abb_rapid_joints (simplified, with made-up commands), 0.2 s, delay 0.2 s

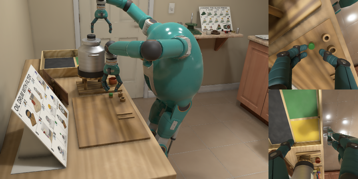R joints 111 99 -73 111 116 -105 -136, 363 -360 273, 0 -1 -100, -100 6 0, 108, tips 0 -63 145, 12 62 147, -12 62 146. L joints 98 67 -84 119 -85 79 -143, 401 179 69, 0 2 -100, -82 57 1, 31, tips 0 25 145, 12 -24 146, -12 -24 147. Torso joints 472. Base. Camera 674 1483 683, -27 -87 -42, -96 28 4
T_ROB_R: MoveAbsJ [111.0,98.5,-73.0,111.4,115.9,-104.5,-135.9], v10, fine, tool0;
T_ROB_R: g_MoveTo 107.8;
T_ROB_R: Set_thumb [0.0,-62.9,145.4];
T_ROB_R: Set_index [11.5,62.1,146.6];
T_ROB_R: Set_middle [-11.5,61.9,146.5];
T_ROB_L: MoveAbsJ [98.1,67.0,-84.3,118.7,-84.5,79.0,-142.8], v10, fine, tool0;
T_ROB_L: g_MoveTo 31.4;
T_ROB_L: Set_thumb [0.0,24.5,145.3];
T_ROB_L: Set_index [11.5,-23.8,146.4];
T_ROB_L: Set_middle [-11.5,-24.2,146.6];
Set_torso [472.4];
Set_base [0.0,0.0,0.0];

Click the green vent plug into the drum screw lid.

T_ROB_R: g_MoveTo 108.2;
T_ROB_R: Set_thumb [0.0,-63.1,145.3];
T_ROB_R: Set_index [11.5,63.2,146.4];
T_ROB_R: Set_middle [-11.5,62.7,146.4];
T_ROB_L: MoveAbsJ [97.4,66.3,-84.6,118.4,-85.4,78.5,-142.4], v20, fine, tool0;
T_ROB_L: g_MoveTo 31.9;
T_ROB_L: Set_thumb [0.0,24.8,145.3];
T_ROB_L: Set_index [11.5,-24.2,146.5];
T_ROB_L: Set_middle [-11.5,-24.5,146.4];
